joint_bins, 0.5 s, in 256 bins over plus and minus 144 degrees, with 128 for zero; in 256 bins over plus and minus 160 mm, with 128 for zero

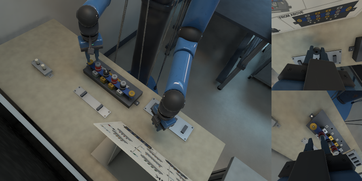R joints -16 -18 122 0 -104 152, 312 -146 942, 0 0 -100, -71 71 0, 29. L joints 7 2 89 0 -90 -43, 444 259 861, 1 0 -100, -59 -81 0, 24. Torso joints 817. Base. Camera 787 203 1588, -53 -12 -84, -41 90 13

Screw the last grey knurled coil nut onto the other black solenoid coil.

148 131 124 128 129 70 78 115 123 139 128 122 178 39 128 128 128 128
